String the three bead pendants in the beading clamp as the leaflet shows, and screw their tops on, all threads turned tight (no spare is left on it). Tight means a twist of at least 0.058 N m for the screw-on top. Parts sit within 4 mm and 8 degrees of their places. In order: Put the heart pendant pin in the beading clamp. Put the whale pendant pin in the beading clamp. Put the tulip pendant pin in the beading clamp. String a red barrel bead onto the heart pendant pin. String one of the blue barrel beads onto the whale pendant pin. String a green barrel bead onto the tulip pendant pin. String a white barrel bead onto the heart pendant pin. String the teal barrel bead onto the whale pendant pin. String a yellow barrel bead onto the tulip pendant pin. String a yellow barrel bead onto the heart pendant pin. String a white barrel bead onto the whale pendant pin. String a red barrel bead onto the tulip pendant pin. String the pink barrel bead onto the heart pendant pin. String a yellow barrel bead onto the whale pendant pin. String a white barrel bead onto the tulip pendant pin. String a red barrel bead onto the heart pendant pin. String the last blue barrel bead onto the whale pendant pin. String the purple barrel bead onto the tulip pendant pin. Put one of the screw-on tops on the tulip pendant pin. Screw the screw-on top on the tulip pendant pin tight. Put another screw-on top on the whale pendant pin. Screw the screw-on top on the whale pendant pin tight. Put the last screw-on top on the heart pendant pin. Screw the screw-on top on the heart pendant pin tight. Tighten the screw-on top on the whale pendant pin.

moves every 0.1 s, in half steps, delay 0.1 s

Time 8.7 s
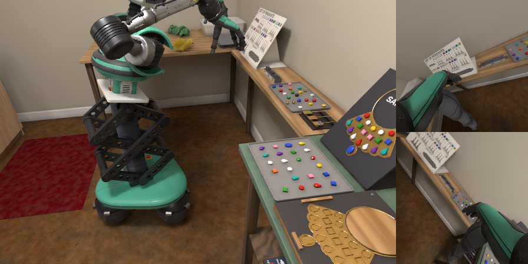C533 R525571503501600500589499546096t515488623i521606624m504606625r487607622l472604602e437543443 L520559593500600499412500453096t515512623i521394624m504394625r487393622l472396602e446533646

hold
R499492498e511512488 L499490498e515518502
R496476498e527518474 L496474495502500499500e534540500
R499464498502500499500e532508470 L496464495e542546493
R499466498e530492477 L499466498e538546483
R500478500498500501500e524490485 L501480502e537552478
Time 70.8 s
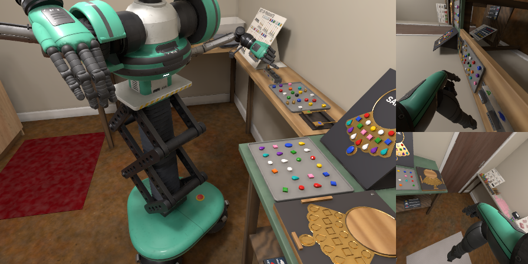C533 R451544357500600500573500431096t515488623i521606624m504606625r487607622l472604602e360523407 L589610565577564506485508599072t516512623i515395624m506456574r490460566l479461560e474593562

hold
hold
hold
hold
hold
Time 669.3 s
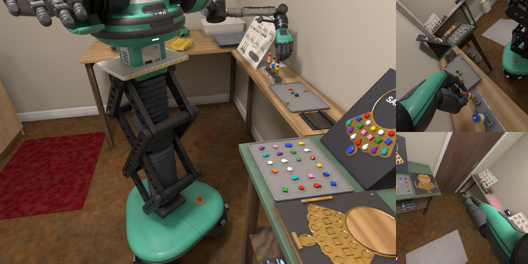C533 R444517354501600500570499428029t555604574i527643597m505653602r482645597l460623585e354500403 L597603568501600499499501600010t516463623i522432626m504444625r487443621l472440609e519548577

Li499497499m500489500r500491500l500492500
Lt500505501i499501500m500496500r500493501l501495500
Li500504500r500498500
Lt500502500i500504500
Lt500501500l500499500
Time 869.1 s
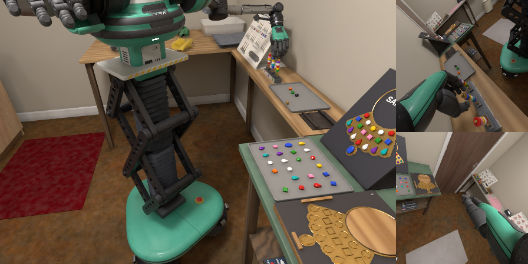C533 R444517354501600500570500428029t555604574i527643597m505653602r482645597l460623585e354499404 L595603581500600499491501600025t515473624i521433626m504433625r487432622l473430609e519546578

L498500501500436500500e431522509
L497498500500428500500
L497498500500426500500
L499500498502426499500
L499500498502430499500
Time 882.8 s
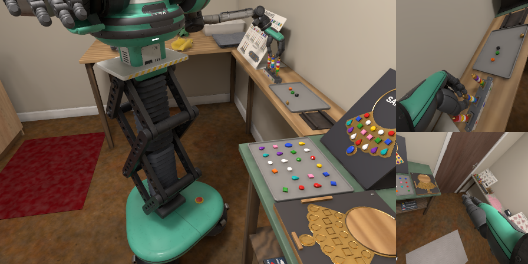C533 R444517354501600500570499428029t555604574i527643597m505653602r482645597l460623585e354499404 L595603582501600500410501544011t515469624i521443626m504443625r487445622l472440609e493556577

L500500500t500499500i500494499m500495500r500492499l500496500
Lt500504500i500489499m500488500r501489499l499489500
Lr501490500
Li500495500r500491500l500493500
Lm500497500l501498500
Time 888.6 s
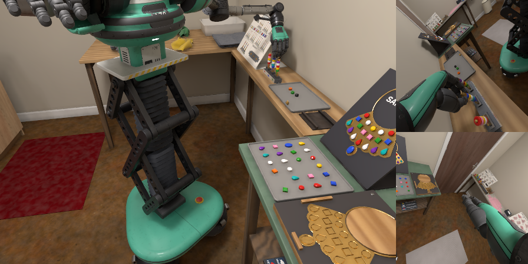C533 R444517354501600500570499428029t555604574i527643597m505653602r482645597l460623585e354499404 L596603582501600498497502600003t515461624i521439626m504449625r487449621l472447609e523546577

Lt500501500i500499500
L500500503i499498500m500498500r500498500l500498500
Lt500502500i499498500m500497500r500497500l500497500
Lt500502500i500498500m500496500r500496500l500496500
Lt500505500i500496499m500493500r500494500l500494500
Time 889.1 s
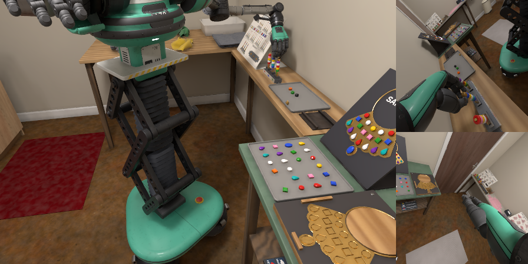C533 R444517354501600500570499428029t555604574i527643597m505653602r482645597l460623585e354499404 L596603582500600498497502600008t515464624i521435626m504446624r487446621l472444609e523546577

Lt500509500i500494499m500488501r500490500l500488500
Li500496499m500489501
Li500500499r500491500l500492500
Lt500503500i500502500
hold
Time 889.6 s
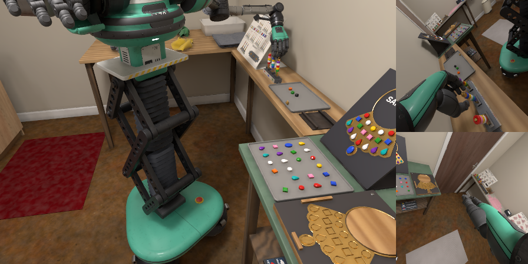C533 R444517354501600500570499428029t555604574i527643597m505653602r482645597l460623585e354499404 L596603582500600498498502600025t515472624i521432625m504433625r487434621l472432609e523546577

hold
Li500501500
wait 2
L499500498503484500500e478500508
L499498498503468500500
L496498498502450499500
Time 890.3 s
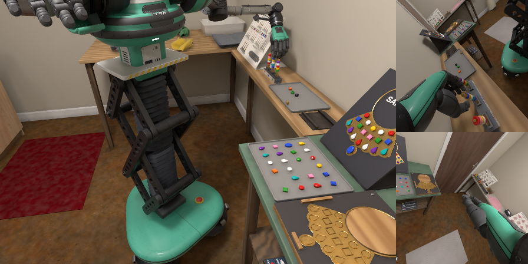C533 R444517354501600500570500428029t555604574i527643597m505653602r482645597l460623585e354499404 L595603582500600500486500599025t515473624i521433625m504433625r487433621l472431609e519546578

L496498498499436498500
L499500498499428498500
L500500497500426500500
L500500497500426500500
L500498497499430498500
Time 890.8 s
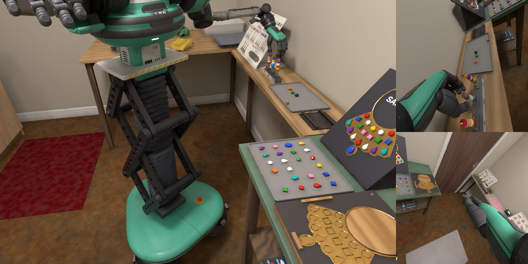C533 R444517354501600500570500428029t555604574i527643597m505653602r482645597l460623585e354499404 L595603582500600500428500570025t515473624i521433625m504433625r487433621l472431609e500554578

L499498498499444498500e452508497
L500500500500462500500t500498500i500502500m500503500r500502500l501503500
L500500500500480500500t500496500i500504500m500505500r500504500l501505500
Li500504500m500505500r500504500
L500500500t500497500i500505500m500505500r500504500l500504500
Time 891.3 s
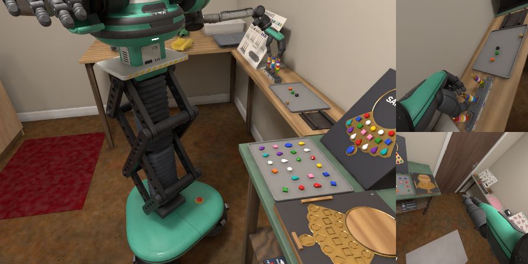C533 R444517354501600500570500428029t555604574i527643597m505653602r482645597l460623585e354499404 L595603582500600500410500544019t515470624i521436625m504438625r487436621l473435609e493555577

Lt500497500i500505500m500505500r500504500l500504500
Lt500497500i500505500m500505500r500504500l500504500
Lt500497500i500505500m500505500r500504500l500504500
Lt500497500i500505500m500505500r500505500l500504500
Lt500501500i500500499m500505500r500505500l500504500
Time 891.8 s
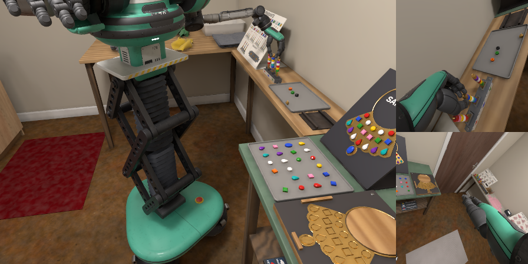C533 R444517354501600500570499428029t555604574i527643597m505653602r482645597l460623585e354499404 L595603582500600500410500544009t515468624i521442626m504445625r487442621l473441609e493555577

Lt500498499i500503499m500501499r500506500l500506500
L500500500500508500500t501491497i500506498m500501499r500506500
L500500500500516500500t501484495i499509497m500501498
L503500500500528500500t502483495i499510497m500502499
L503500500500538500500t501488496
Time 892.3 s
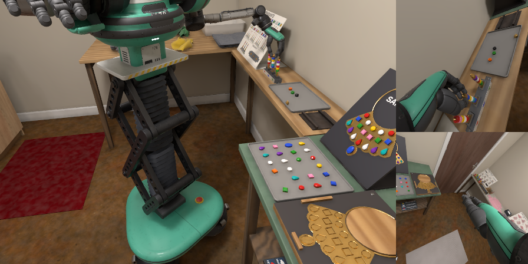C533 R444517354501600500570499428029t555604574i527643597m505653602r482645597l460623585e354499404 L595603581500600500416501555005t515464623i521442626m504448624r487449621l473447609e495555578

L502500499500542500500t501494498i500508497m501500500
L502500499500542500500t501493498i500510496m500501500
L503500500500540500500t500492498
L503500500500540500500t500490498r500501500l500501500
L502500499500542500500i499509497
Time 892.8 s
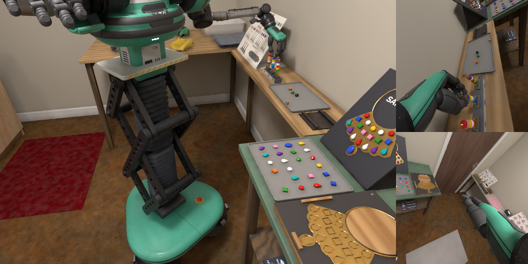C533 R444517354501600500570499428029t555604574i527643597m505653602r482645597l460623585e354499404 L596603581501600499443501582005t516465624i522442625m504449624r487450621l473447609e505552579

L502500499500542500500t499490497
L502500499501542502500t499489496i499510497m501501499
L502500499501540502500
L499500498500540500500t498489496i498513496m501502499r500501500l500501500
L499500498500540500500
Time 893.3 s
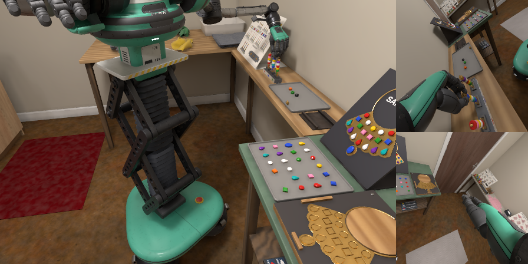C533 R444517354501600500570499428029t555604574i527643597m505653602r482645597l460623585e354499404 L596603581501600499479501598003t518463623i522441626m504449624r487451621l472448609e516548578

L502500499500532500500t496488496i498515495
L502500499500522500500t497486495i499516494m500501500
L500500500501512502500
hold
L501500502500500500500t497486495
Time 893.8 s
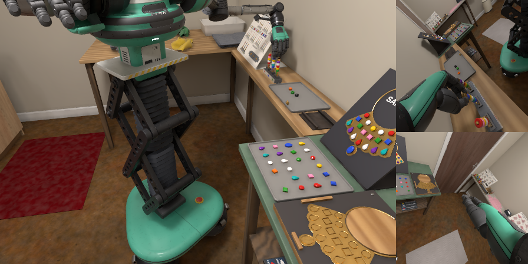C533 R444517354501600500570499428029t555604574i527643597m505653602r482645597l460623585e354499404 L596603581501600499497501600003t517464624i521441626m504451623r487451621l472449609e522545577

hold
hold
hold
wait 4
L498500501t497489496i499513495m500499500
L498500504500502500500t499496499i500505499
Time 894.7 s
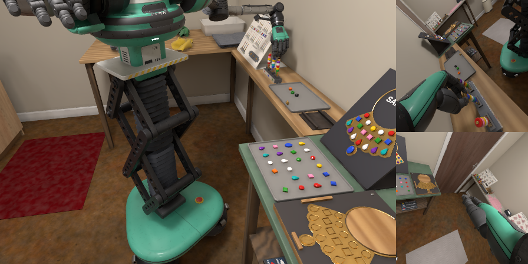C533 R444517354501600500570500428029t555604574i527643597m505653602r482645597l460623585e354499404 L596603581501600499497501600003t517464624i521441626m504451623r487451621l472449609e522545577

Lt500501500i500499500
Li500499500m500499500r500498500l500498500
Lt500502500i500499499m500498500r500497500l500497500
Lt500502499i500498499m500497500r500496500l500496500
Lt500505500i500495500m500492501r500494500l500494500
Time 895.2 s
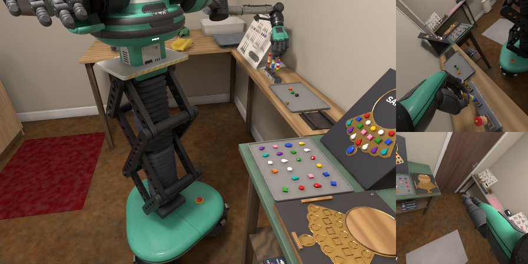C533 R444517354501600500570499428029t555604574i527643597m505653602r482645597l460623585e354499404 L596603581501600499498501600008t517466624i522439626m504449623r487449621l472446609e522545577

Lt499509500i499492499m500486501r500490500l500487500
Lt499507501i499495500m500487502r500486500l500490500
Lt499503500i500498499l500492500
Lr500493500l500494500
Lt499499500
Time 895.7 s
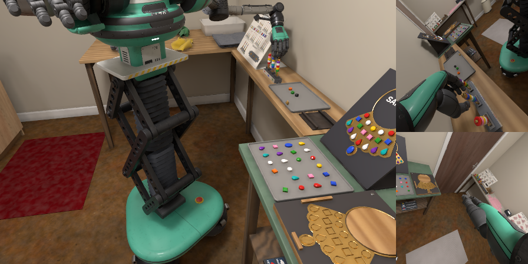C533 R444517354501600500570499428029t555604574i527643597m505653602r482645597l460623585e354499404 L596603581501600499498501600025t516473624i521433625m504434625r487434621l472433609e522545577

Li500501500m500499500
hold
hold
L498498501500486500500
L498498501500468500500e464508510
L497500500500450500500
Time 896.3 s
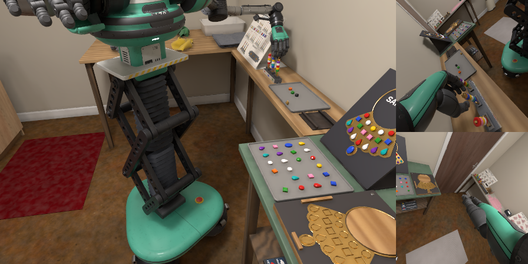C533 R444517354501600500570500428029t555604574i527643597m505653602r482645597l460623585e354499404 L596603581501600499486501599025t515473624i521433625m504433625r487433621l472431609e519546578

L497500500500434500500
L497498500500428500500
L497498500499426498500
L497500500499426498500
L499500498500430500500
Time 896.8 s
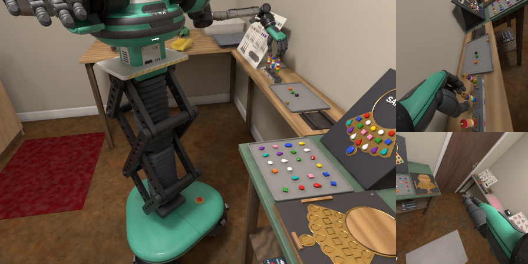C533 R444517354501600500570499428029t555604574i527643597m505653602r482645597l460623585e354499403 L595603582501600499428501570025t515473624i521434625m504433625r487433621l472431609e500553578

L500500500500444500500e452506497
L500500500499460498500t500498500i500503500m500503500r500502500l500503500
Lt500496500i500505500m500505500r500504500l500505500
L499500498500496500500t500496500i500505500m500505500r500504500l500505500
L500500500t500496500i500505500m500505500r500504500l500505500
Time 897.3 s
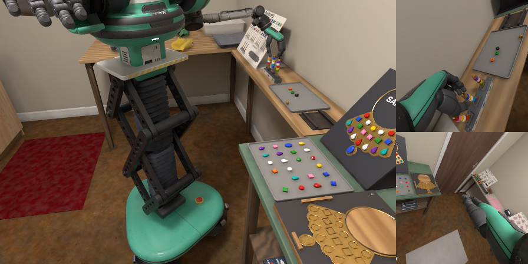C533 R444517354501600500570500428029t555604574i527643597m505653602r482645597l460623585e354499404 L595603582501600499411501545017t515470624i521438625m504437625r487436621l472435609e492555578

L500500500500498500500t500497500i500505500m500505500r500504500l500505500
Lt500497500i500505500m500505500r500504500l500505500
Lt500496500i500506500m500505500r500505500l500505500
Lt500501500i500501500m500505500r500505500l500505500
Lm500505500r500505500l500505500
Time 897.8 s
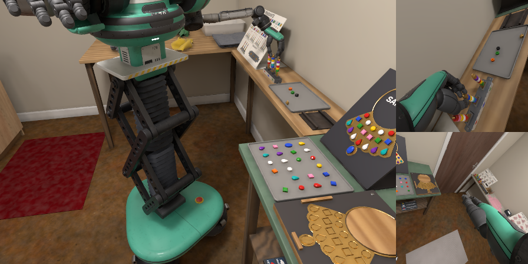C533 R444517354501600500570499428029t555604574i527643597m505653602r482645597l460623585e354499404 L595603582501600499410501544009t515468625i521442626m504445626r487443621l472442609e492555578

L500500500500502500500t500497500i500504499m500500499r500506500l500506500
L503500500501508502500t501490498i499507498m500500499r500507500
L503500500501516502500t501484495i499510496m500501498
L503502500500528500500t502481493i499512495m500503498
L502500499500538500500t502483494
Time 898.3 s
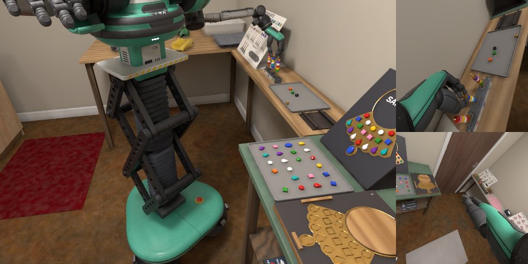C533 R444517354501600500570499428029t555604574i527643597m505653602r482645597l460623585e354499404 L595603582500600500416501555005t515464624i521442626m504447624r487451621l472448609e495554578

L504500499500542500500t502488496m500502500
L503500500500542500500t501491497i499512496m500501500
L503500500498540501500
L503500497498540501500t502490497
L502500499500542500500
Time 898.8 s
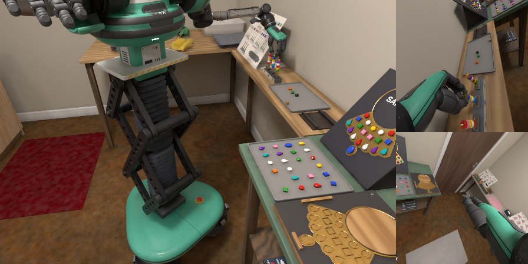C533 R444517354501600500570499428029t555604574i527643597m505653602r482645597l460623585e354499404 L596603581500600499443501582005t515465624i522442626m504448624r487451621l472448609e506551579

L502500499501542502500
L502500499501540502500
L502500499500540500500
L499500498500542500500
L499498498500540500500
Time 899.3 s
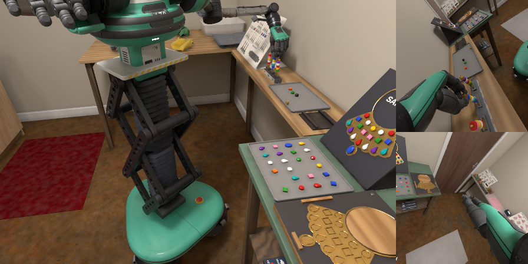C533 R444517354501600500570499428029t555604574i527643597m505653602r482645597l460623585e354499404 L596603581500600499479501598005t516465624i522443626m504448624r487451621l472448609e517547578

L500498500500532500500
L502500499500522500500
L500500500t498490497
L500498500500504500500
hold
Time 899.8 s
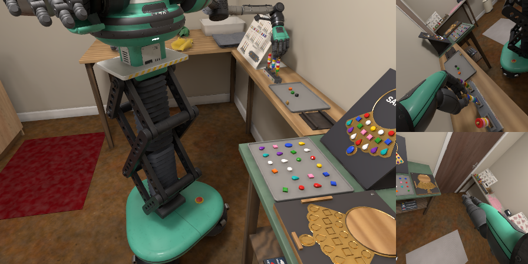C533 R444517354501600500570499428029t555604574i527643597m505653602r482645597l460623585e354499404 L596603581501600499497501600005t516465624i522443626m504448624r487451621l472448609e522545577

Lt499489496
hold
hold
Lt499489497m500501499
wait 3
L500500500
L498500501t499494498i499506498m500501500
L497500503t500499500i500501500m500501500
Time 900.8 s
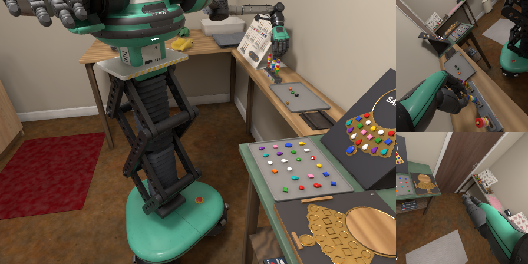C533 R444517354501600500570499428029t555604574i527643597m505653602r482645597l460623585e354499404 L596603581501600499497501600005t516465624i522443626m504448624r487451621l472448609e522545577

L495498504t500501500i500499500m500499500r500499500l500499500
Lt500502500i500499500m500498500r500498500l500498500
Lt500502500i500498500m500497500r500497500l500497500
Lt500502500i500498500m500496500r500496500l500496500
Lt500507500i500492499m500489501r500493499l500490500
